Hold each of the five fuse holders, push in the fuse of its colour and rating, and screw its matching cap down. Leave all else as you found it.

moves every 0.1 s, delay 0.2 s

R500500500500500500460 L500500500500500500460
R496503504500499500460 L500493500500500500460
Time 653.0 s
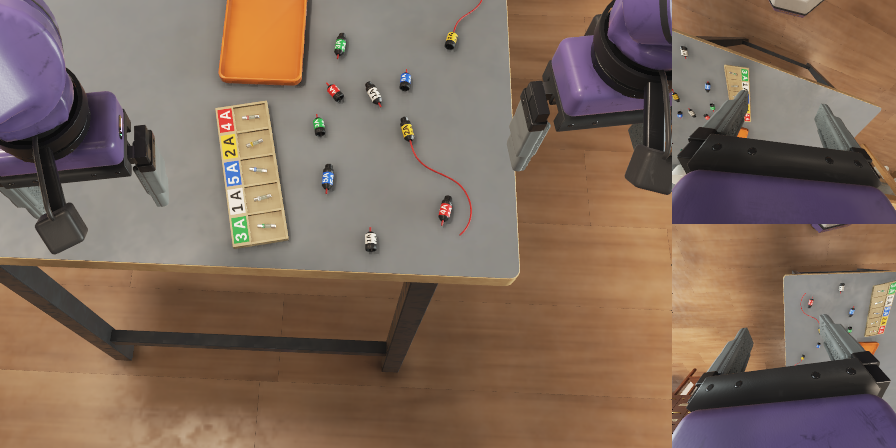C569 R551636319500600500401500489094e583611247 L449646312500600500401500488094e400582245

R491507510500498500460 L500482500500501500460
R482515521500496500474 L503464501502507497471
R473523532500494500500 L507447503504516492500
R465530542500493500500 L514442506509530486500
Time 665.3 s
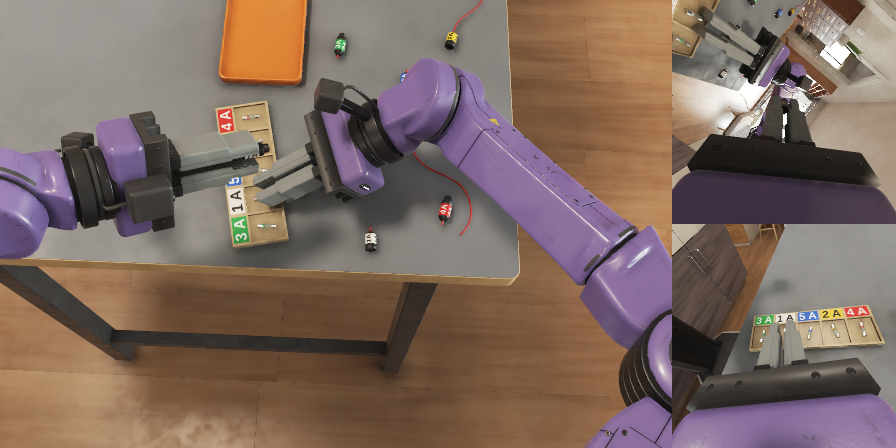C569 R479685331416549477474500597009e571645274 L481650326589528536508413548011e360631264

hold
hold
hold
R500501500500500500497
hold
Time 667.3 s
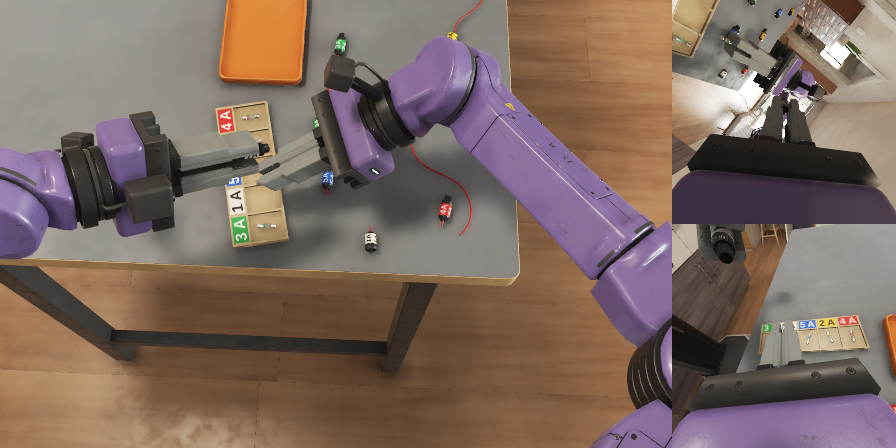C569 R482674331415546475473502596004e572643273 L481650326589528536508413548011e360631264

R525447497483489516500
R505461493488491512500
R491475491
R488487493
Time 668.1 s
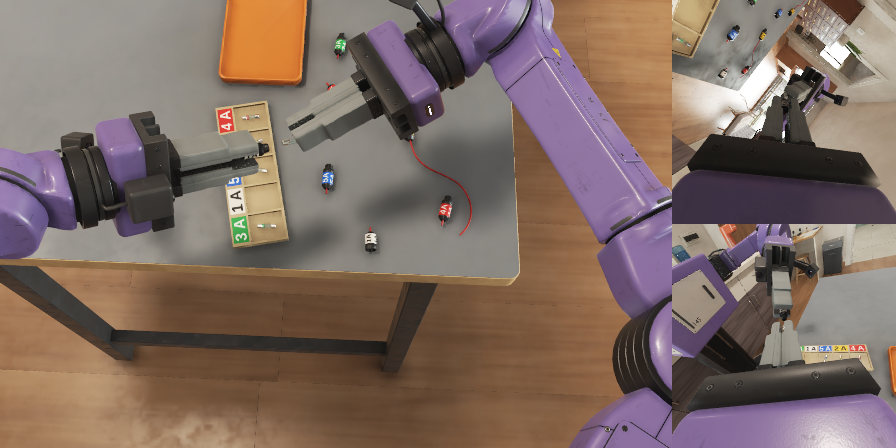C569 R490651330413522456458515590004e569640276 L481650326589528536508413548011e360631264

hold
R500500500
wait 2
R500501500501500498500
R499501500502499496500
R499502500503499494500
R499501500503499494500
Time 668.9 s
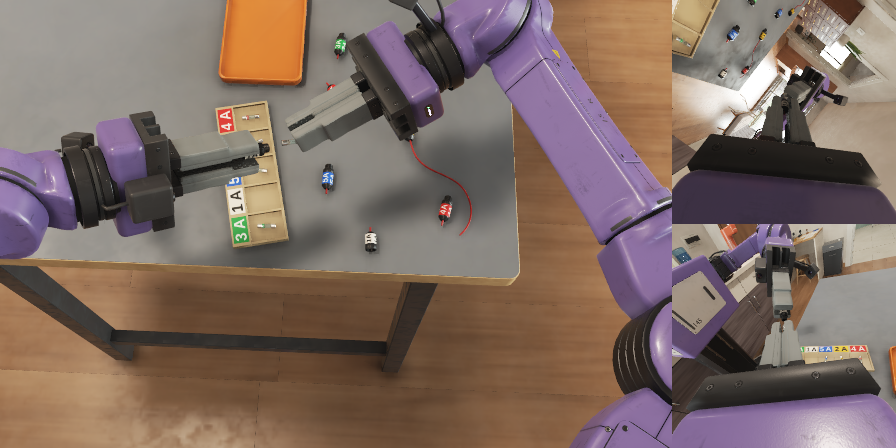C569 R490651330413521456458515590004e569640276 L481650326589528536508413548011e360631264

R499502500503499494500
R499501500
R497500499
R495499498
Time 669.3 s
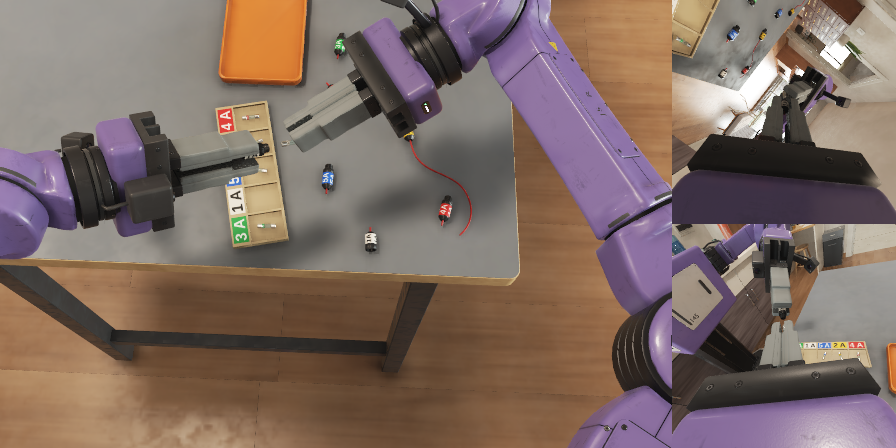C569 R490651330415528456458515590004e568638276 L481650326589528536508413548011e360631264

R494498497
R493497497
R494498498
R495498498
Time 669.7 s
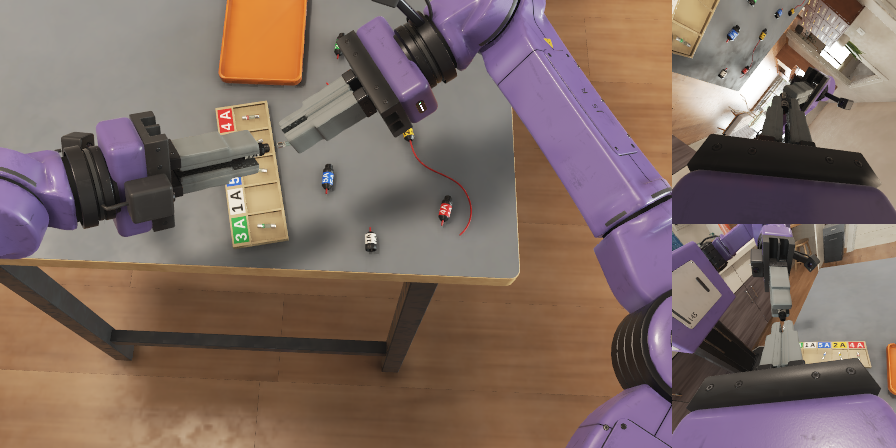C569 R489651330416530456458515590004e568638277 L481650326589528536508413548011e360631264

R495499498
R495498498
hold
hold
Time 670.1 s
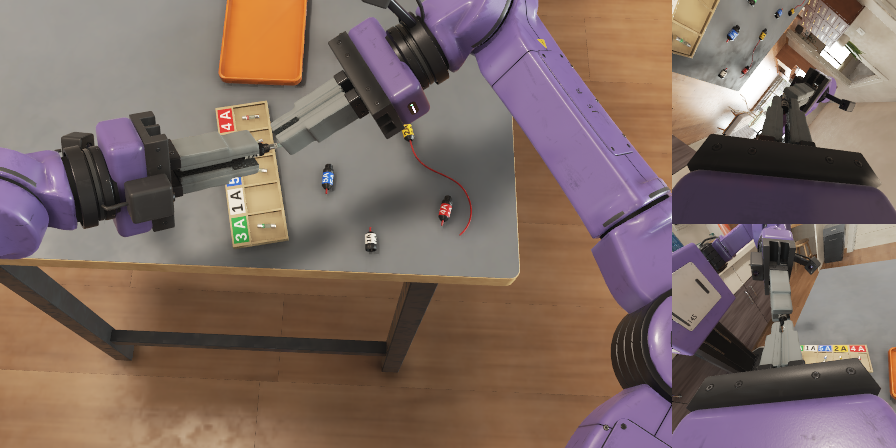C569 R487651329416530456458515590004e567637277 L481650326589528536508413548011e360631264

hold
hold
R498499499
R496499498
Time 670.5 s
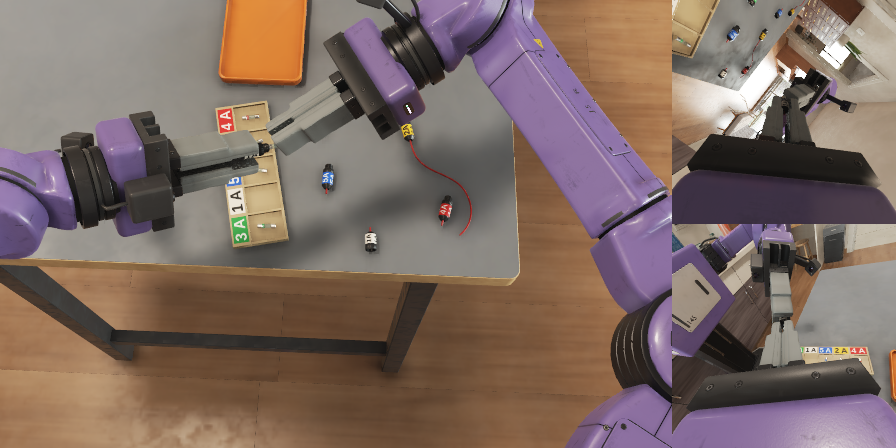C569 R486650329416530456458515590004e567637277 L481650326589528536508413548011e360631264

R493498497
R491497496
R490497496
R490497495
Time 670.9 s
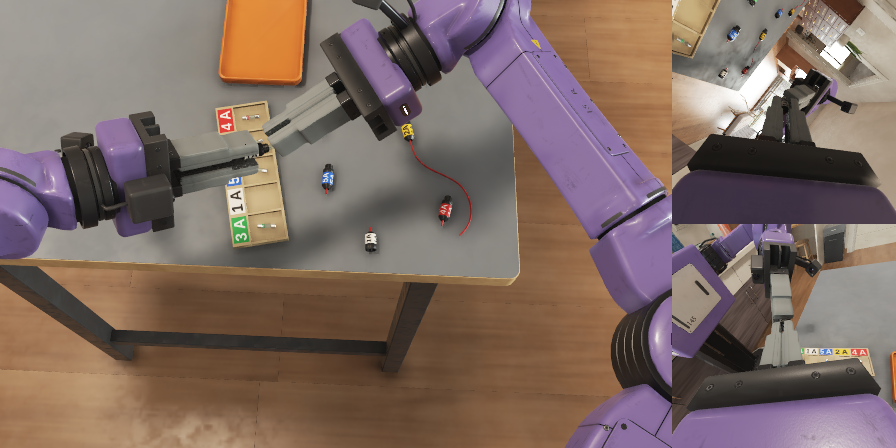C569 R485650328416530456458515590004e567637277 L481650326589528536508413548011e360631263

R490497496
R492497496
hold
R494498497
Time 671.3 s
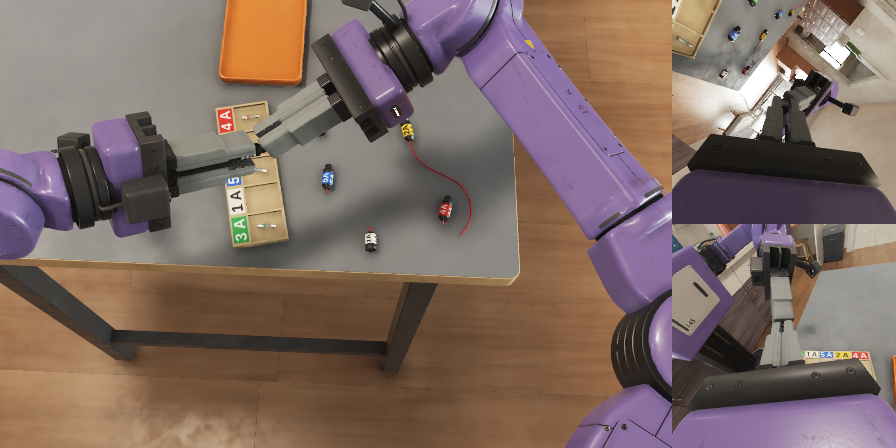C569 R483649328416531456459515590004e567637277 L480650326589528536508413548011e359631263

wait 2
R494498497
R493498496
R492498496
R492498496
R492498496
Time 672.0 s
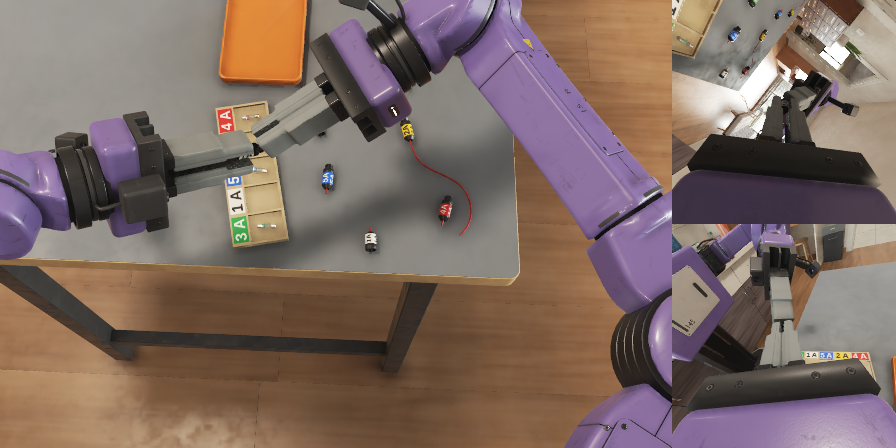C569 R483649327416531456459515590004e567637277 L480650326589528537508413548011e359631263

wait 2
R499500498
R504502500499499501510
R505502501499499501509
hold
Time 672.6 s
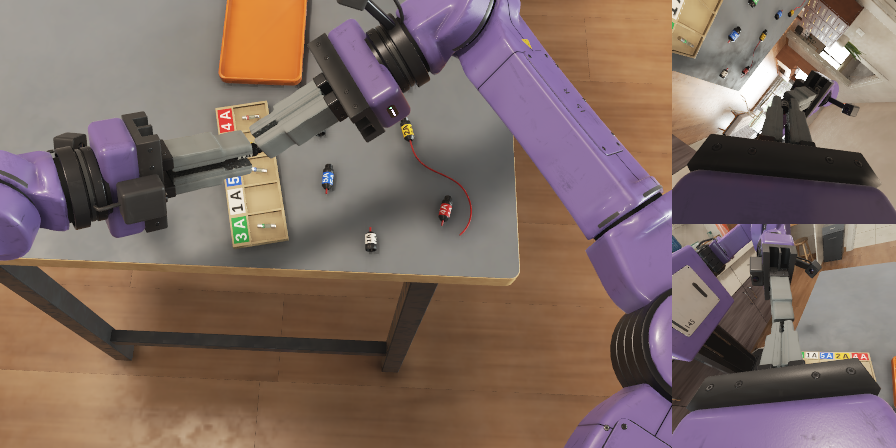C569 R483649327416531456459515590004e567637277 L480650326589528537508413548011e359631263

hold
R503500501
R509502503501500500500
R519507507502500499515
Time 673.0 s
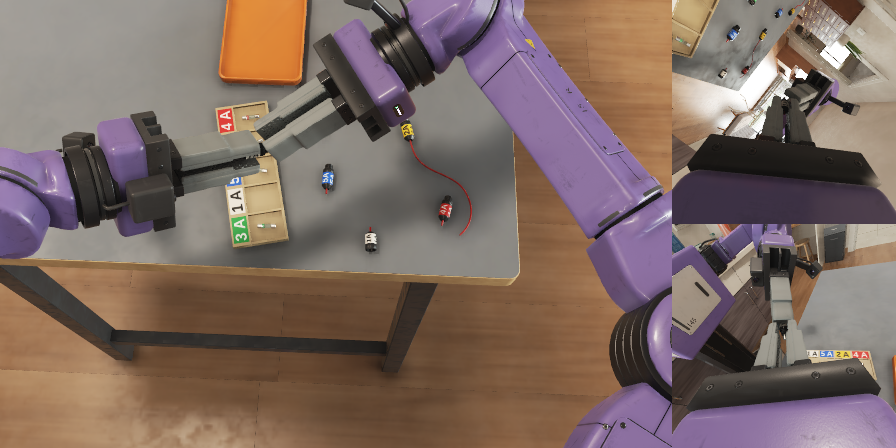C569 R484650328416530455458515589013e567637277 L481650326589528536508413548011e360631264

R534514510509497497500
R545520511518493493500 L500500500499500499500
R546524506529486489500 L500500500492497496500
R541526499538480484500 L500500500483494492500
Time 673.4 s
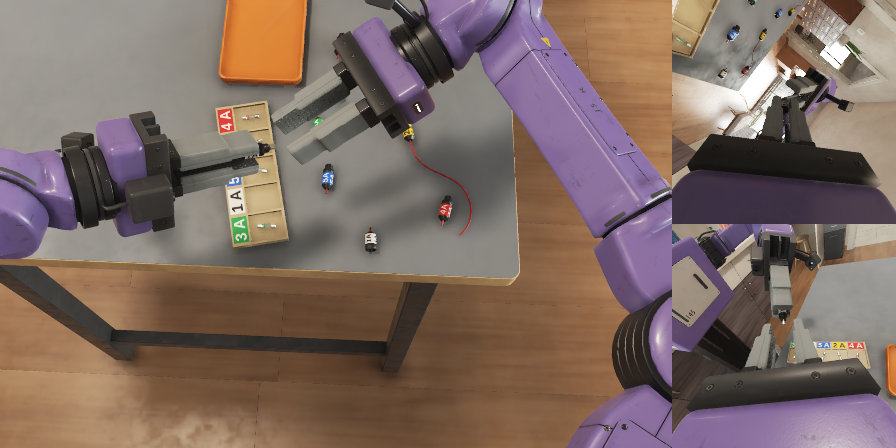C569 R490652330417534456457511590028e568637276 L481650326589528536508413548011e360631264

R532526492542474481500 L500499499468490487500
R525524488543470479500 L500499499456486482500
R520524486541466478500 L499499499444483478500
R516523485538463477500 L500500500438481475500
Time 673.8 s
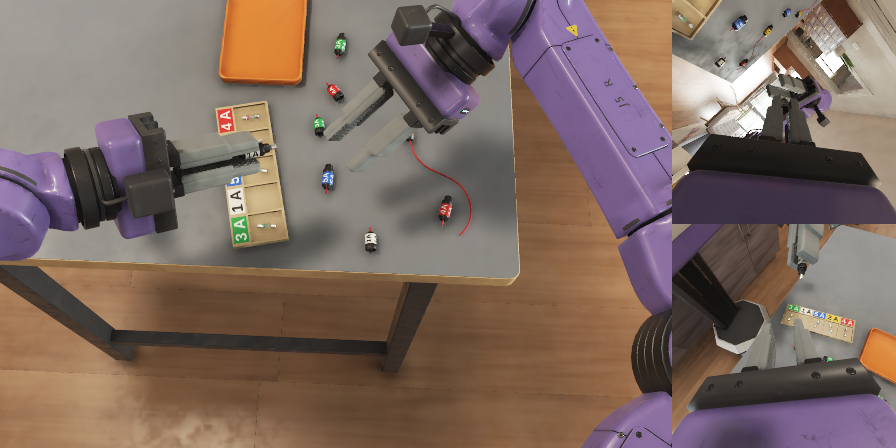C569 R503661330433562459439486578028e570633274 L481650326589528536497425566011e360629263

R513525484534461476500 L500500500434480473500
R510526483530460475500 L500500500433479473500
R507528484525461475500 L500500500432479473500
R505529485520464477500 L500500500432479473500
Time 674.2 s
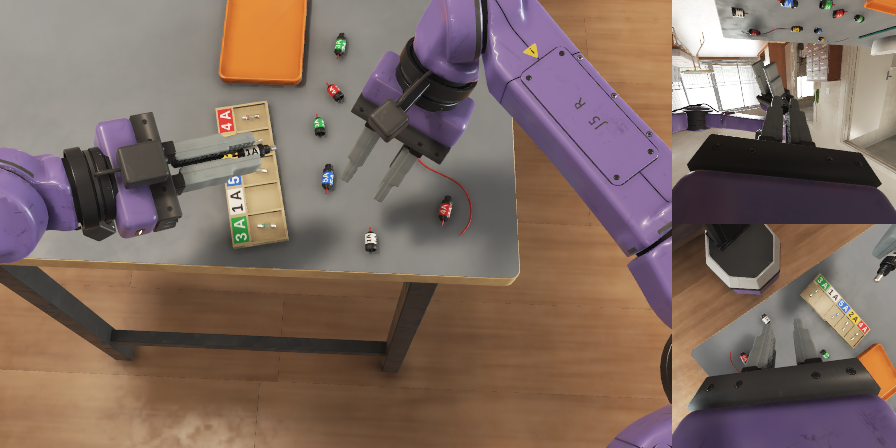C569 R508668325466590472411479540028e572627271 L481650326589528536466486593011e361624263

R503528489513474483500 L500500500432479473500
R502525493508484489500 L500499501433479472500
R501517497 L500500500433479473500
R501509499501497498500 L500500500433479473500
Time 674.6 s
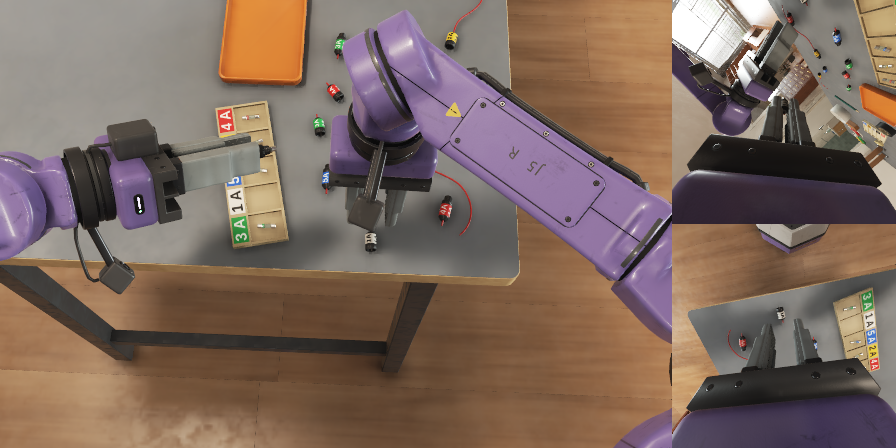C569 R510677320497599485400497502028e572623270 L481650326589528536454561565011e363619262

L500500499432479473500
L500500500432479472500
L500500500432479472500
L500500500433479472500
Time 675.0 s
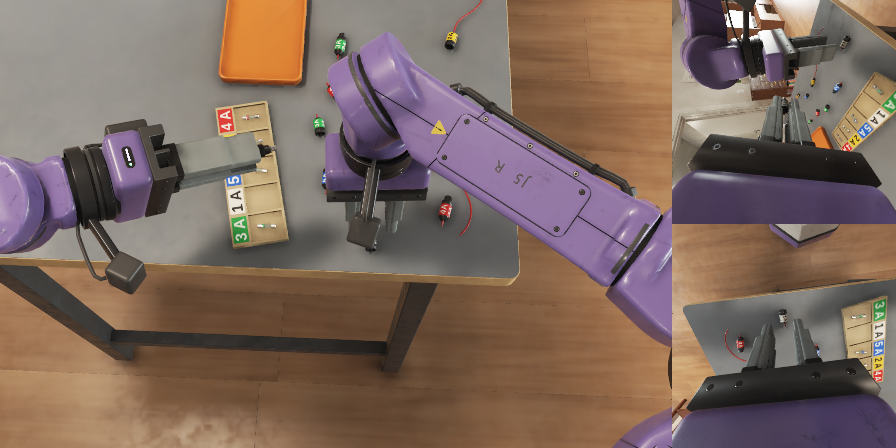C569 R510681320500599487400500498028e571624270 L481650326589528536472596494011e364616261

L500499500433479473500
L500499500432479473500
L500500500432479473500
L501500500432479473500
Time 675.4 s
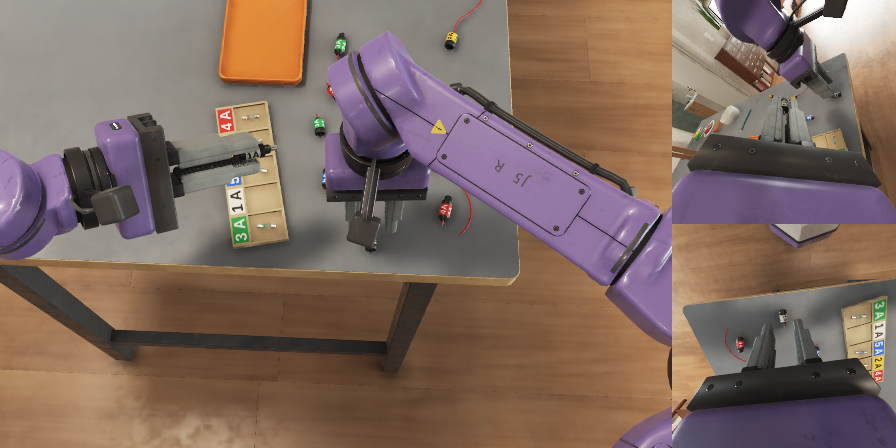C569 R510681320500599487400500498028e571624270 L481651326589528536509568427011e365614261

L501500500433479473500
L500500500432479473500
L500499500432479473500
L500500500432479473500
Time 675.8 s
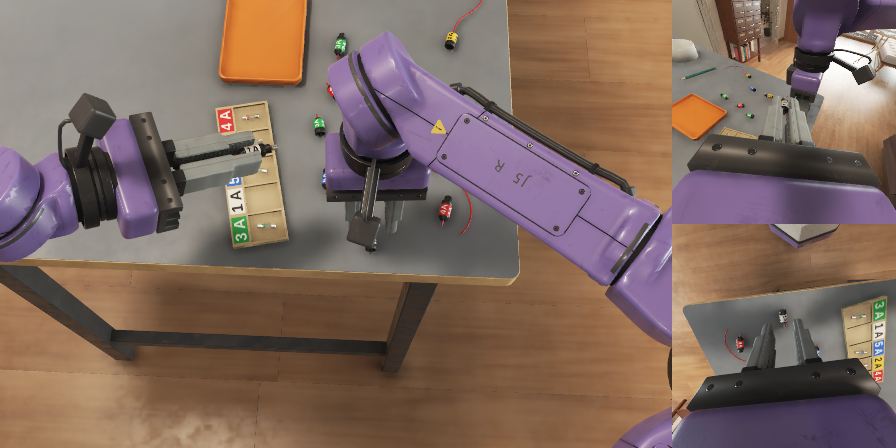C569 R510681320500599487400500498028e571624270 L482651326589528536539495408011e367610260

L500499500432479473500
L500500500433479473500
L500499500432478473500
L500500500433479473500
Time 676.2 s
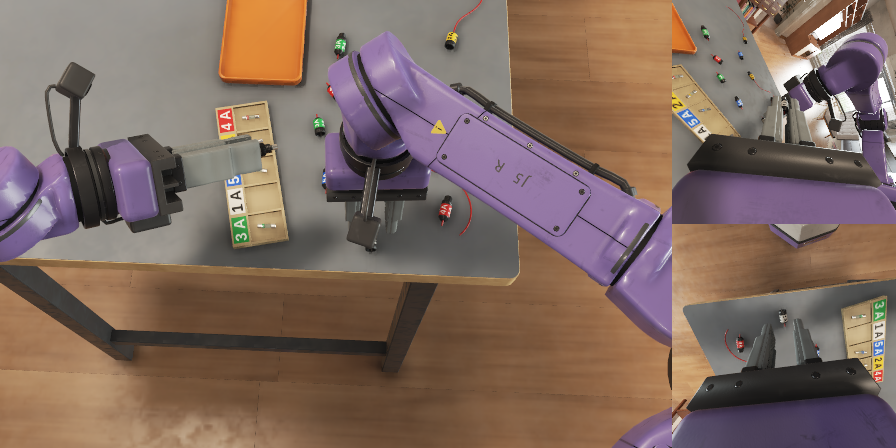C569 R510681320500599487400500498028e571624270 L482650326589528536543425449011e370605259

L500500500437480475500
L500500500444483477500
L500500500456486482500
L500499500468490487500
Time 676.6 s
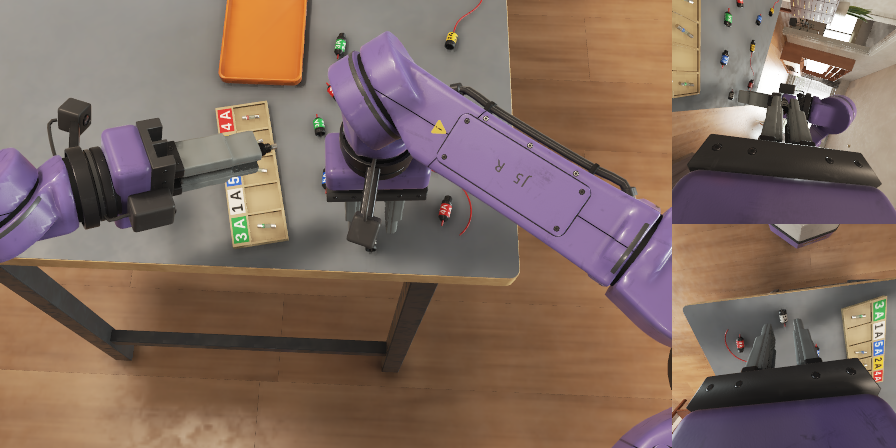C569 R510681320500599487400500498028e571624270 L482650326589528536521405522011e373601257

L500500500481494493500
hold
hold
L500500500499500499500
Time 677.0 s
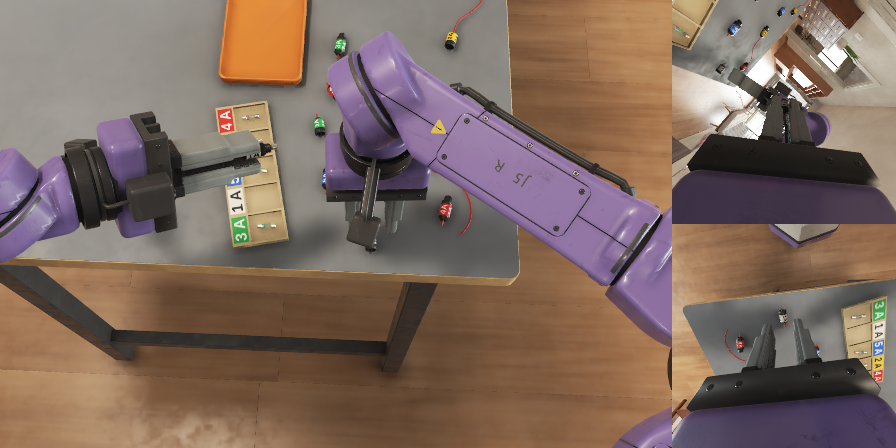C569 R510681320500599487400500498028e571624270 L482650326589527536504416555011e374599257

hold
hold
hold
hold
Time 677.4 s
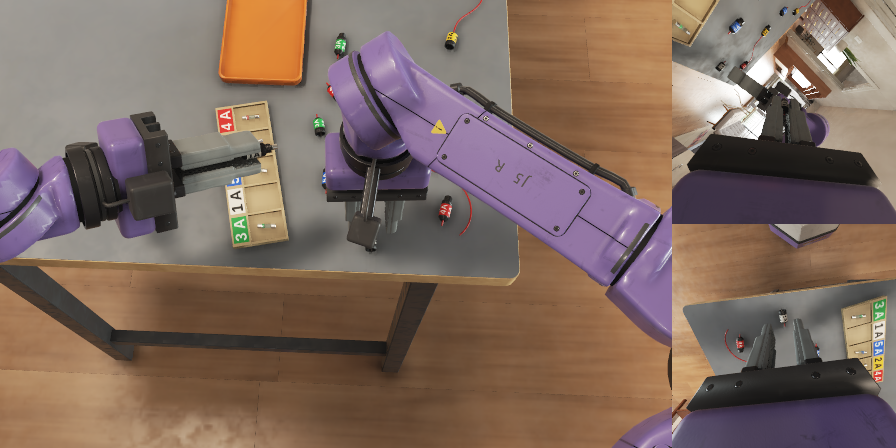C569 R510681320500599487400500498028e571624270 L482650326589527536503417556011e375599257

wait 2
R500504499500500500493
R500508499500501500500
R500514499
R500516499
R500517500
